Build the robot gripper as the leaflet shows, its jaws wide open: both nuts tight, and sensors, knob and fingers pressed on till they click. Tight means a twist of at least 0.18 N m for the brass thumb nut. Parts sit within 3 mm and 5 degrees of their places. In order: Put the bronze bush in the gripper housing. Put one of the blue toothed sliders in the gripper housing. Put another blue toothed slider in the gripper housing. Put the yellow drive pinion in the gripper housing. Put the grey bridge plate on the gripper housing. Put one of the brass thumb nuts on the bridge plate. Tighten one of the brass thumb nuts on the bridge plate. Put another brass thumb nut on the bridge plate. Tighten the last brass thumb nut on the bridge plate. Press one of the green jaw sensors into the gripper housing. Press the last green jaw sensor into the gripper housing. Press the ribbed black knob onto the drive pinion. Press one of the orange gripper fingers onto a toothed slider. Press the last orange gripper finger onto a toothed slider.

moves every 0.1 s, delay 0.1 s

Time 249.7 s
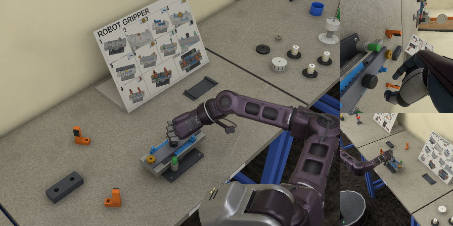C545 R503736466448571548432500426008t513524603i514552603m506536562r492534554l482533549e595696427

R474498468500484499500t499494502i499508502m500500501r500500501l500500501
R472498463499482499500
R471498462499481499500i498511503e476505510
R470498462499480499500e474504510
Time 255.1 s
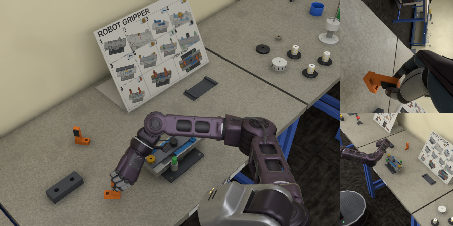C545 R465738426433574503496500400005t513526604i513551605m506537553r492534548l482534544e557704436

R510455509500508499500
R519465518500513500500
R525480524500517501500
R527491526500519500500r499501499
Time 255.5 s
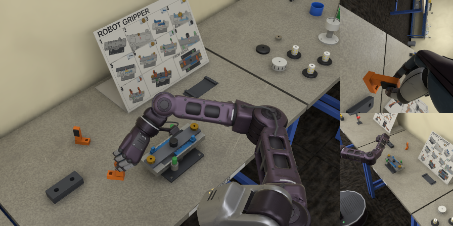C545 R471724432434574513481500402006t513526604i513551605m506538553r492535548l482535543e566697437

R526498526500520500500
R526500526500520500500
R526500526500519500500
R526500526500519500500
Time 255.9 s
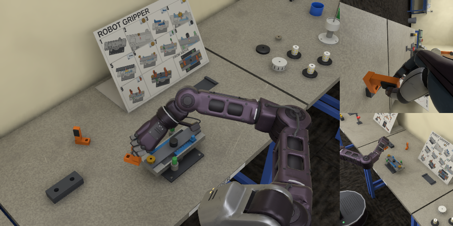C545 R481723443440574529456500410006t513526604i513551605m506538553r491535547l482535543e579695434

R526499527500519500500
R525500526500519500500
R522506522500517500500
R517514517501513500500
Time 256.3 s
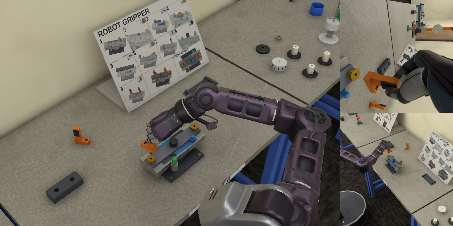C545 R492724454449574543435499424006t513526604i513551605m506538553r491535547l482535543e589694431

R510518510501508499500
R504518504e503499499
R500512500
hold
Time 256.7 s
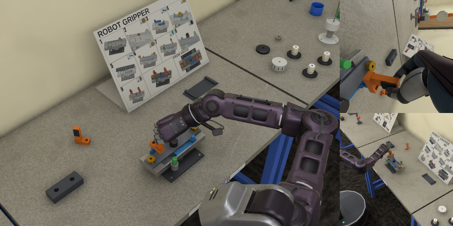C545 R494731457453574547430501429006t513526604i513551605m506538553r491535547l482535543e591694430

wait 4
R499499498
hold
hold
R499499499
hold
hold
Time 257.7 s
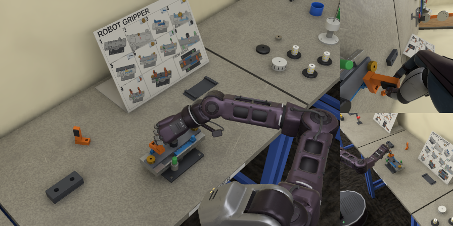C545 R494731457453574547430501429006t513526604i513551605m506538553r491535547l482535543e591694430

R499501499501500501500
R499503499501500502500
R499503499
R499502499
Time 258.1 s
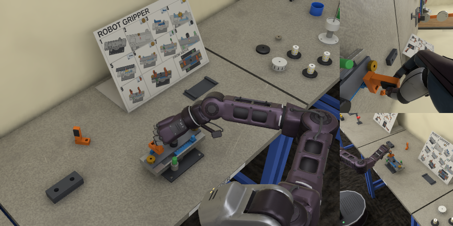C545 R494732457452573548430500429006t513526604i513551605m506538553r491535547l482535543e591694430

R499502499501500500500
hold
R500502498
R500502499
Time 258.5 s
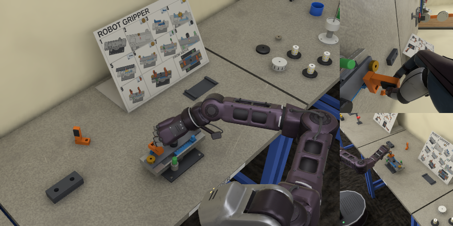C545 R494732457452573548430500429006t513526604i513551605m506538553r491535547l482535543e591695430

R500502499
hold
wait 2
R499501498
R499503499
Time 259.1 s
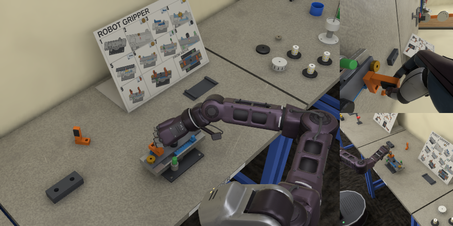C545 R494733457452573548430500429006t513526604i513551605m506538553r491535547l482535543e591695429

R500505499
R500504499
hold
hold
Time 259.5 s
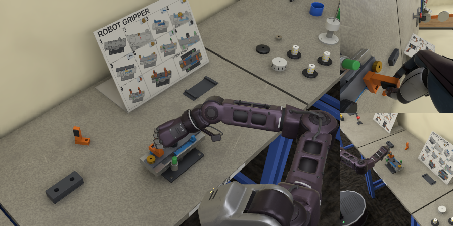C545 R494735457452573548430500429006t513526604i513551605m506538553r491535547l482535543e591695429

R499500499
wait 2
Rt502521492i503480492m500500501r500501501l500500501
R499500499t504532484i506470484
R499502499t505536480i504466478
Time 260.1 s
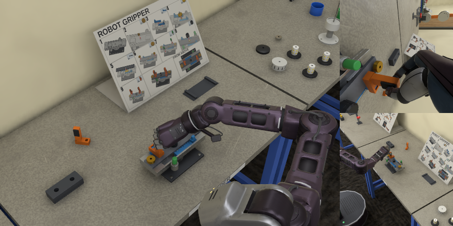C545 R494735457451573548430500429005t515526604i520550605m506538553r491536548l482535543e591695430

R498505500i500466478r500500499
R497506501m500500499l500500499
R497508502t507535480i507466479
R496510503
